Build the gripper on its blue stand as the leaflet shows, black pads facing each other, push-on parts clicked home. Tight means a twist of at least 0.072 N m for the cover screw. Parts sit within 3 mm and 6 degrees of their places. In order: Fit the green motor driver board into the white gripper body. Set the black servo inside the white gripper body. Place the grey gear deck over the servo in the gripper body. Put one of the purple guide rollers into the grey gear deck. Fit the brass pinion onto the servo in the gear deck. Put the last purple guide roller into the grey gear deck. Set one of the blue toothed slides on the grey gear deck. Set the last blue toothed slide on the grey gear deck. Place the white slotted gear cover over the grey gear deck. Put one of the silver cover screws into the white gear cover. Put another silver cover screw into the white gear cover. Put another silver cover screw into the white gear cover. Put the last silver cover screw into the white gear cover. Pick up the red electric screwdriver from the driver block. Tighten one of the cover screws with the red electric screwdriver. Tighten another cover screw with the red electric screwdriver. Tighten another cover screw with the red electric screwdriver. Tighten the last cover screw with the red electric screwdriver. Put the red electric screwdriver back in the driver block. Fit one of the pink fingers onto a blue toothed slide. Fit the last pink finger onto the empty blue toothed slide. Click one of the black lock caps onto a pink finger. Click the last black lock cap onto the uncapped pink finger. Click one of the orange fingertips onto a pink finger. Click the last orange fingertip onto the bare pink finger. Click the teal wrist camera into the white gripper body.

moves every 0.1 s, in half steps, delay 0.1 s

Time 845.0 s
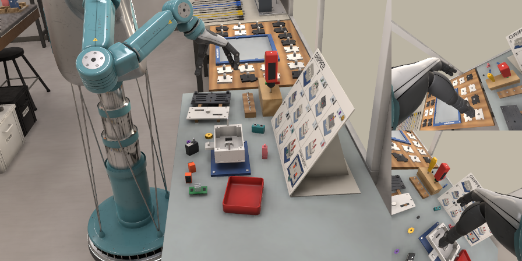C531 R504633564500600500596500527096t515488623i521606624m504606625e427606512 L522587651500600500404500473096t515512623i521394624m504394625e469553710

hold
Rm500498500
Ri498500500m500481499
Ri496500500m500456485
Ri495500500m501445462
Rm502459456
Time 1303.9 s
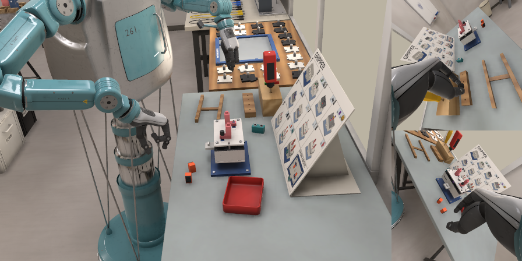C531 R458663505500600500592500539018t515524625i515570626m506543574e369596479 L517664636496600499465499594002t514464625i515440626m507456569e465615711

L459530435488500529500
L454534426487500531500t502497499i501504499
L451534421487500533500e516552455
L450536419485500534500
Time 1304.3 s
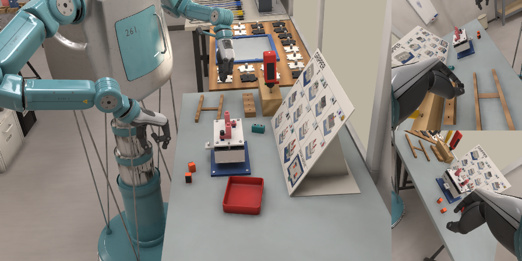C531 R458663505500600500592500539018t515524625i515570626m506543574e369596479 L507671621476597491465500594002t515464624i516440626m507456569e470623704

L450536419485500534500
L448536420485500534500
L449536422485500534500
L451538421485498534500
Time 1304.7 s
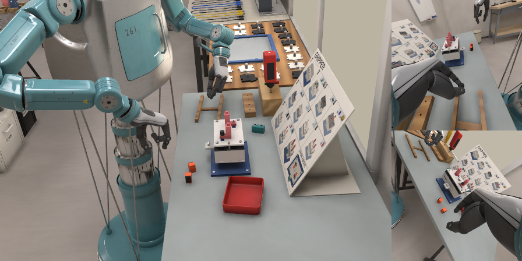C531 R458663505500600500592500539018t515524625i515570626m506543574e369596479 L495678604452586482465500594002t516465624i516440626m507456569e470634692

L451540423487498533500e485546431
L455542428487500531500
L460540437487500527500
L469538453490500522500
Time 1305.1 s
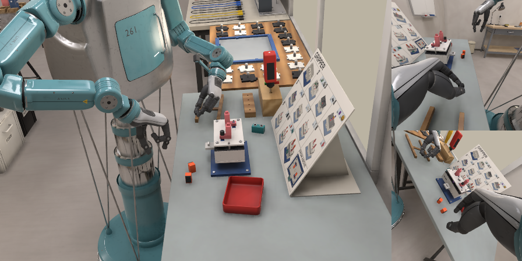C531 R458663505500600500592500539018t515524625i515570626m506543574e369596479 L484686588433570475465500594002t516465624i516440626m507456569e467643678

L477538467493500517500
L488536481497500509500
L498530492499498504500
L500518500
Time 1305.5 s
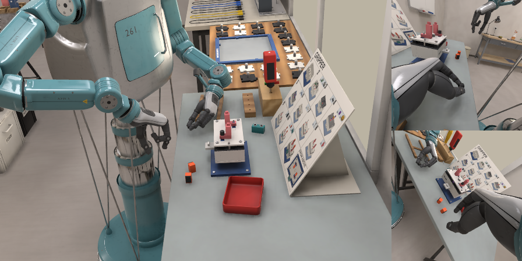C531 R458663505500600500592500539018t515524625i515570626m506543574e369596479 L479694581425561472465500594002t516465624i516440626m507456569e467645671

hold
hold
hold
L502504499496500507500
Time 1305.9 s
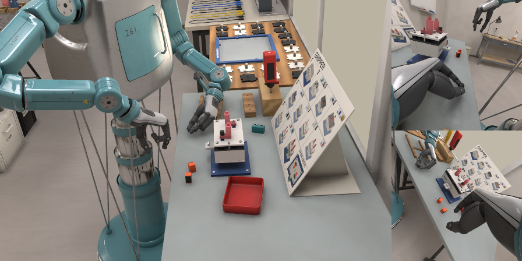C531 R458663505500600500592500539018t515524625i515570626m506543574e369596479 L479695581425560472464500593002t516465624i516440626m507456569e466645671

L502508501491500513500
L502510499495500510500
L502512499
L500510500
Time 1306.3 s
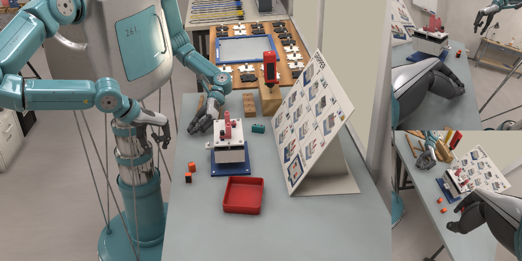C531 R458663505500600500592500539018t515524625i515570626m506543574e369596479 L479697581421554470465500593002t516465624i516440626m507456569e467646668

L500508500
L500506500
L500504500
Lt499498499
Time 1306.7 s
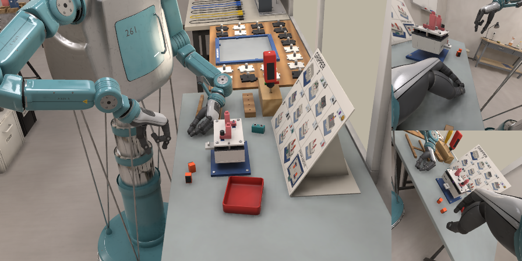C531 R458663505500600500592500539018t515524625i515570626m506543574e369596479 L479698581421554470464500593002t516465624i516440626m507456569e468646668

hold
hold
hold
Li500502499
Lt500499500i500501500
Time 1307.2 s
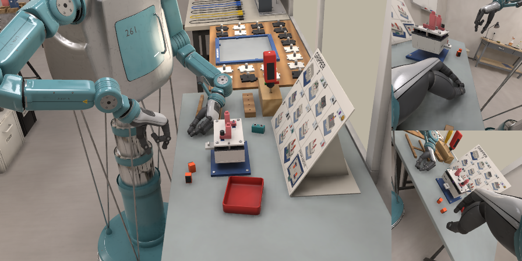C531 R458663505500600500592500539018t515524625i515570626m506543574e369596479 L479698581422554470464500593002t516465624i516441626m507456569e468646668

Lt500501500i500499500
Lt500502500i500499500
Lt500502500i500498500
Lt500503500i500497500
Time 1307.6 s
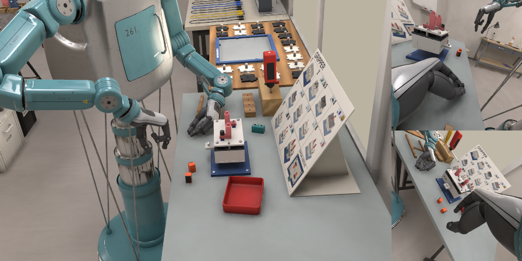C531 R458663505500600500592500539018t515524625i515570626m506543574e369596479 L479698581422554470465500593003t517466624i516440626m507456569e468646668

Lt499504500i499495500
Lt499504500i499495500
Li499495500
L500500500t499503500
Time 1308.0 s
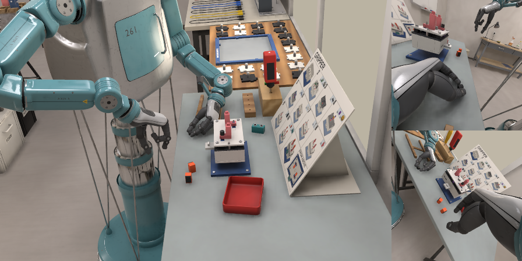C531 R458663505500600500592500539018t515524625i515570626m506543574e369596479 L479698581422554470465500593008t516469624i516437625m507456569e467646668

hold
hold
Lt499499500i500501500m500500505
Lt499497499i500503499m500500503
Lm500500501
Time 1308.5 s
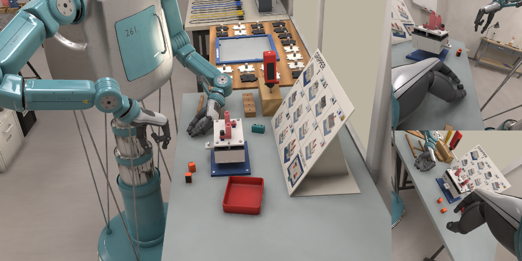C531 R458663505500600500592500539018t515524625i515570626m506543574e369596479 L479698581422554470464500593011t516471624i516434625m507456570e467646668

R501500502t500504500i499496500 L500498500t499497500m500500498
R502504514498494499500t500505499i500496499 L500480500i500501500
R506508527495486497500t501510498i501492498m500500497 L502460501501502498500m500500498
R509512541492478494500t500502499i500497499m500501500 L511450507503504489500
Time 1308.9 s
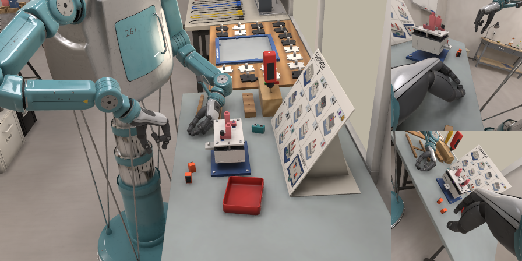C531 R458663506500600500591500541014t515526625i515567626m506543574e370597479 L479697581422554470464500593007t515468624i516437625m507456570e467646669

R511514551489472493500t500504499i500495499m500500499 L522452516507506481500t500502501i500499501m499501504
R512516559488468493500t500504499i500495499m500500497 L537454524511508474500m499501504
R513518561487468491500i501495499 L547454531511510469500t500502500
R511516557491470490500t500496501i500504501m500500502 L547460531510512470500m500499502
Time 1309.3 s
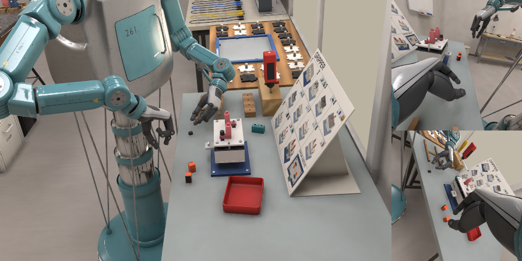C531 R461667518506599492580500560003t515533623i516560624m506543571e375607482 L486686586430568478469500595008t515470625i516436626m506457573e473642677

R506508534494482495500i499506502m500500502 L527478519505508482500
R501502510m500500502
Rm500500502
hold
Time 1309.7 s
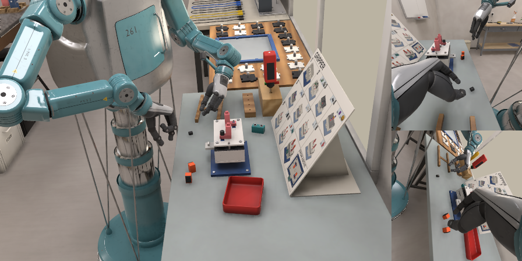C531 R463668523510599489573500569010t515529624i515565626m506543572e377610483 L491682589438576483474500596009t515470624i516436626m506456574e476640679

R502502506499496498500 L506496505501502496500
R503506516497490497500 L516488512503504489500
R505510530494484494500 L529480520505506482500
R509512541491476490500 L540472527507508475500
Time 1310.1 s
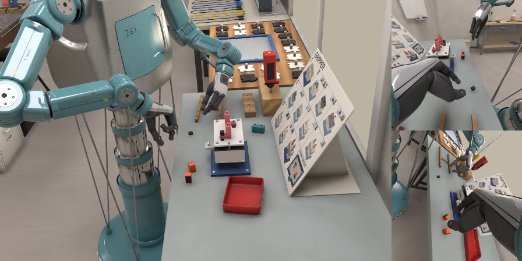C531 R463669526512598488569500572011t515528624i515565626m506543574e378613484 L493680591442580485476500597009t515470624i516436626m506456574e478639681

R509514550490470488500 L548468533508508470500
R508514554491468486500 L551466537508510466500
R509516556491468486500 L554464538508512464500
R509516556493468485500 L554462540508512464500
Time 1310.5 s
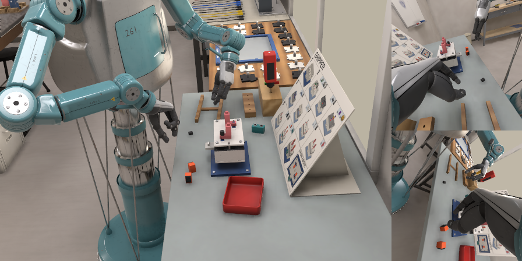C531 R466672536525596485552500585011t515528624i515565626m506543574e383619487 L505674598461592493482500598009t515470624i516436626m506456574e485633687

R509516556493468485500 L552464539506510467500
R509516556493468483500 L549468537505510467500
R509516556495466483500 L544472533503510470500
R509516556497466484500 L537476526502508474500e508480519
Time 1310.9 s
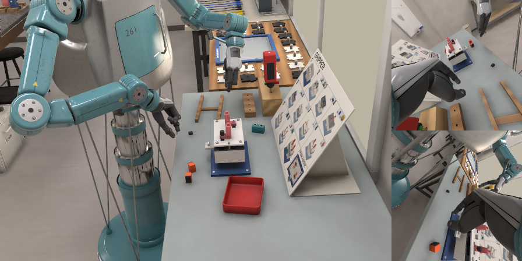C531 R469675548539591487530501595011t515528624i515565626m506543574e388625491 L517667606485599498490500600009t515470624i516436626m506456574e490626694

R509516556499468484500 L530480522502506480500e504484513
R508516554499468484500 L522486518502506485500
R510516553499466484500 L514490510501504489500
R510518553501466483500 L507496504
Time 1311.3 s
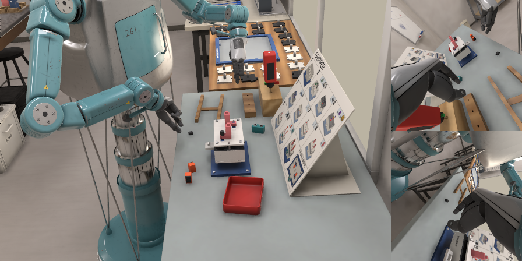C531 R471679561552585497506500600011t515528624i515565626m506543574e394628494 L523663611499600500495500600009t515470624i516436626m506456574e490623697

R510518551503468482500
R510520551503468482500
R509522550504468484500
R510524545504468486500
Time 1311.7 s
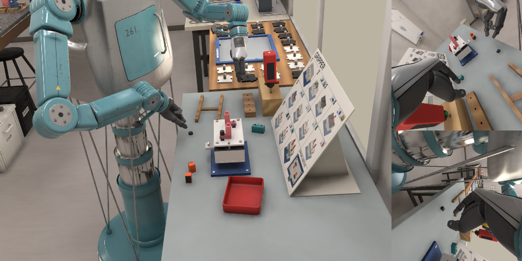C531 R474683572562578512481500598011t515528624i515565626m506543574e402630496 L524663611500600500495500600009t515470624i516436626m506456574e491623697

R509526537504472486500
R506526527505476488500
R503528516504484493500
R502530508501492496500
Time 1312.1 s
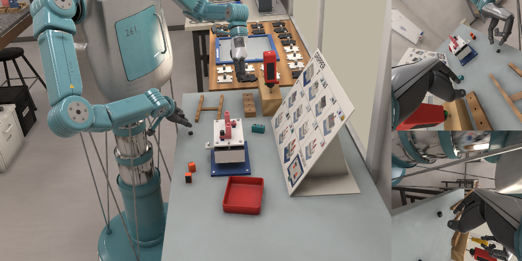C531 R476688580565571526463500593011t515528624i515565626m506543574e410630497 L524663611500600500495500600009t515470624i516436626m506456574e491623697

R501524502499496498500
R498512501
hold
hold
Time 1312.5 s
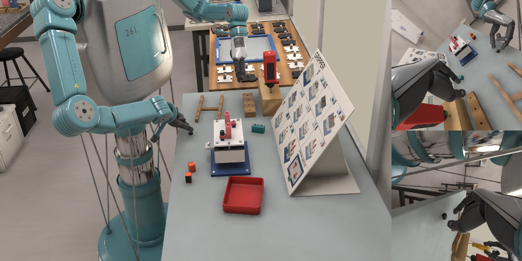C531 R476692581565570528460500592011t515528624i515565626m506543574e411631498 L524663611500600500495500600009t515470624i516436626m506456574e491623697

hold
R501506496500512500500
R500512494500520500500
R498520494500516500500
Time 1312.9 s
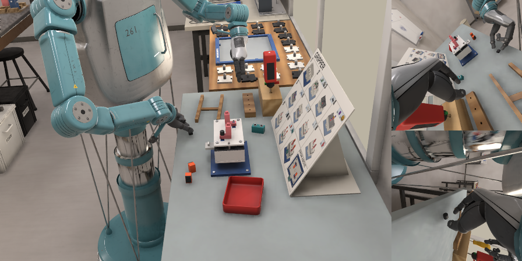C531 R476693580566571524466500594011t515528624i515565626m506543574e410631498 L524663611500600500495500600009t515470624i516436626m506456574e491623697

R499524498
R500520500
R500512500
R500506500
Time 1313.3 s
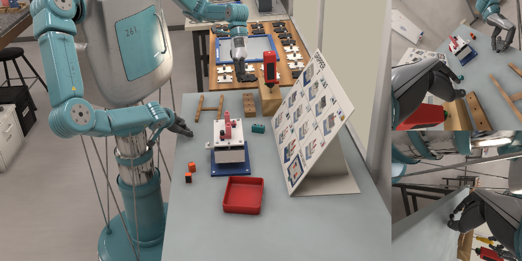C531 R476697579568571521470500595011t515528624i515565626m506543574e407633500 L524663611500600500495500600009t515470624i516436626m506456574e491623697

hold
hold
Rt500502501i500496500
Rt500504501i501494500
Rt500505500i501494500
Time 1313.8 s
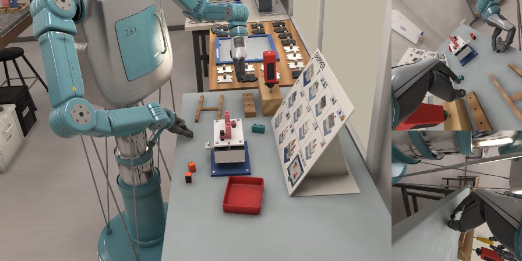C531 R476698580568571521470500595008t515530625i515562626m506543574e408633500 L524663611500600500495500600009t515470624i516436626m506456574e491623697

Rt500506500i501494500
Rt500506500i500494500
Rt500501500i500496500
Rt500503498i500495498m500500499
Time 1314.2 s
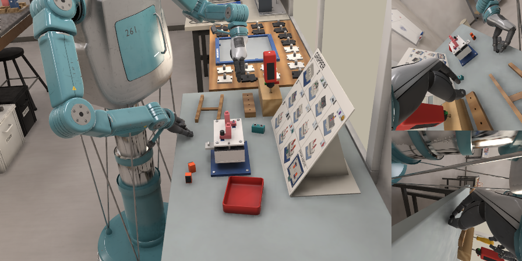C531 R476698580568571521470500595002t515534625i516559627m506543574e408633500 L524663611500600500495500600009t515470624i516436626m506456574e491623697

Ri501496498m500500497
hold
Rm500500497
hold
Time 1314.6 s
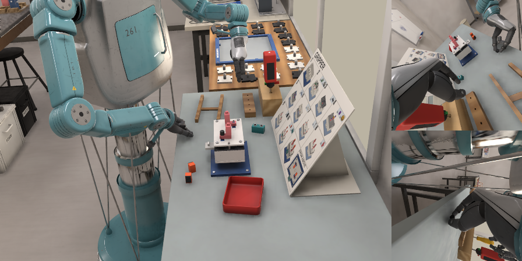C531 R476698580568571521470500595002t515533624i516558626m506543572e408633500 L524663611500600500495500600009t515470624i516436626m506456574e491623697

hold
R500492500
R500482500
R500476500501502502500
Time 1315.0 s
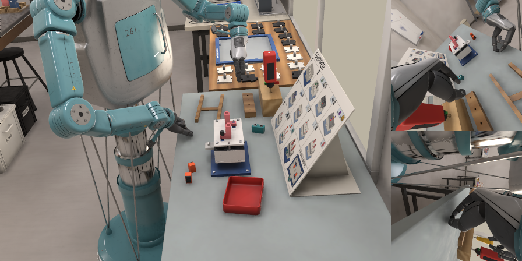C531 R476696580568571521470500595002t515533624i516558626m507543570e407633500 L524663611500600500495500600009t515470624i516436626m506456574e491623697

R499478502499504504500
R501486504497510511500
R501492504495516518500
R503496503494520523500
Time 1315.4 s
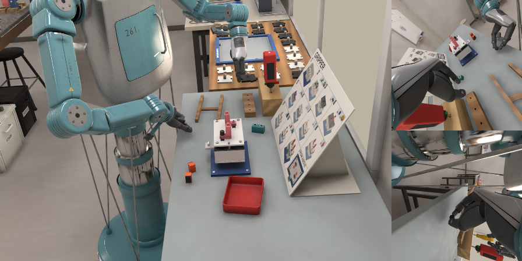C531 R476693580563576515477500597002t515533624i516558626m507543570e405635502 L524663611500600500495500600009t515470624i516436626m506456574e491623697

R505496503495524525500
R504496501496526526500
R504496501496526526500
R505496503498526526500
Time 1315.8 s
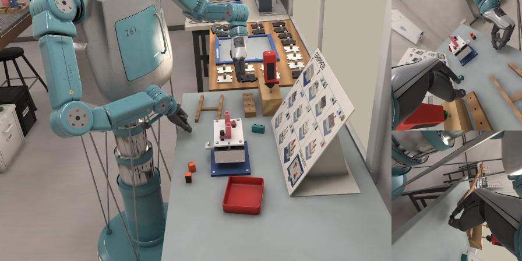C531 R477692580549587503495500600002t515533624i516558626m507543570e405638508 L524663611500600500495500600009t515470624i516436626m506456574e491623697

R505498503500526527500
R505498503500526527500
R505498503502526527500
R506498500504526526500
